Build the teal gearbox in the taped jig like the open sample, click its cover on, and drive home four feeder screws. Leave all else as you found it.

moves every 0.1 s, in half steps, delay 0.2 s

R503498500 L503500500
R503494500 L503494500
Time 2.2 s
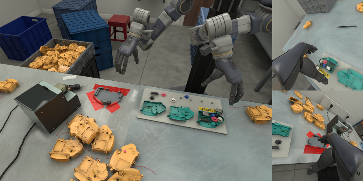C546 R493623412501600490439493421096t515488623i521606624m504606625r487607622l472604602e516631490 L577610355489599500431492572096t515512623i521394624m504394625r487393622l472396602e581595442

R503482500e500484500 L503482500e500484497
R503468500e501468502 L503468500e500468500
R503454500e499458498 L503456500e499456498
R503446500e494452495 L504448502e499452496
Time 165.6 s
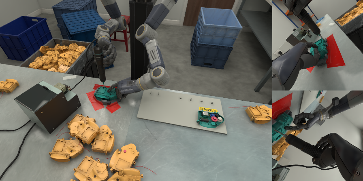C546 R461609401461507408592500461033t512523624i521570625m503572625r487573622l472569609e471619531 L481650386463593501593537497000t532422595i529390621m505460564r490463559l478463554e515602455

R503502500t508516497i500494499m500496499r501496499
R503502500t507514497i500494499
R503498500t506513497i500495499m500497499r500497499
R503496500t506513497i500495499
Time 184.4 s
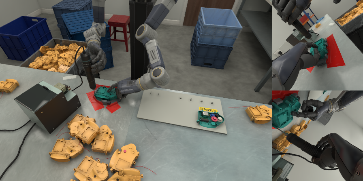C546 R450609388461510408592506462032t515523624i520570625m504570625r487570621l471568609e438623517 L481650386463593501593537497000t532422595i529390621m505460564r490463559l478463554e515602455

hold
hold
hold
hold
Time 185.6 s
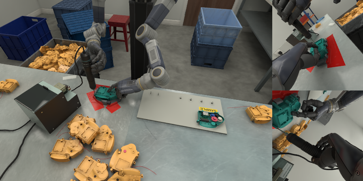C546 R450609388461510408592506462032t516523624i521570625m504570625r487570621l471568609e438623517 L481650386463593501593537497000t532422595i529390621m505460564r490463559l478463554e515602455

hold
hold
Li499513504
hold
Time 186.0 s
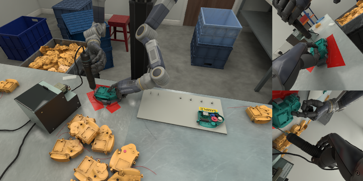C546 R450609388461510408592507462032t516523624i521570625m504570625r487570621l471568609e438623517 L481650386463593501593537497000t532422595i529390621m505460564r490463559l478463554e515602455

hold
hold
hold
hold
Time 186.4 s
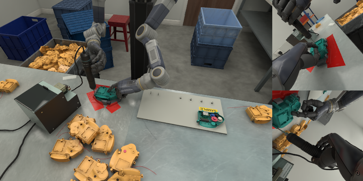C546 R450609388461510408592507462032t516523624i521570625m504570625r487570621l471568609e438623517 L481650386463593501593537497000t532422595i529390621m505460564r490463559l478463554e515602455

hold
hold
hold
hold
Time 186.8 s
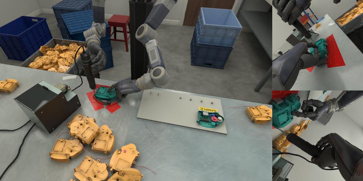C546 R450609388461510408592507462032t516523624i521570625m504570625r487570621l471568609e438623517 L481650386463593501593537497000t532422595i529390621m505460564r490463559l478463554e515602455

hold
hold
Rt509530490i500486497m500494499l502498500
hold
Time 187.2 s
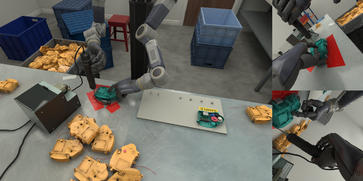C546 R450609388461510408592507462032t516523624i521570625m504570625r487570621l471568609e438623517 L481650386463593501593537497000t532422595i529390621m505460564r490463559l478463554e515602455

R503510500t509525493i500489498m500495499r500496499l501499500
R506504498t508521494i501491498m500496499
R508502497t507518495i501492498m500497499
R506502498t506516496i501493498m500498499r500497499
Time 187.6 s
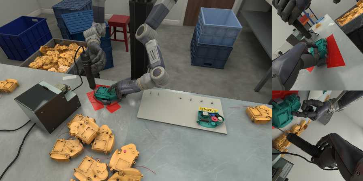C546 R450609389461510408592507462032t517523624i520570626m503570625r487570622l472568609e438623517 L481650386463593501593537497000t532422595i529390621m505460564r490463559l478463554e515602455

R503500500t504515497i500495499
R502494503t502514497r500498499
R502488503t501514497
R503486500t501513498m500498500r500499500
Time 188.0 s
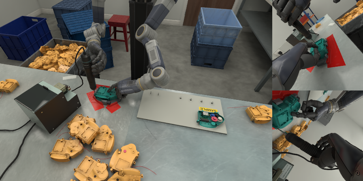C546 R451609388461511408592507462034t519522625i522571626m503571625r487570621l473568609e437623516 L481650386463593501593537497000t532422595i529390621m505460564r490463559l478463554e515602455

R500488500t500513498
hold
Rt498512498
R501498502
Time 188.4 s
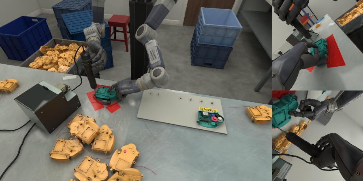C546 R451607388461511408592507462035t521522625i522573626m503571626r487570621l473567609e437623515 L481650386463593501593537497000t532422595i529390621m505460564r490463559l478463554e515602455

Rt497511498
Rt497511498
Rt497511498
Rt498509498i500495499l500504500
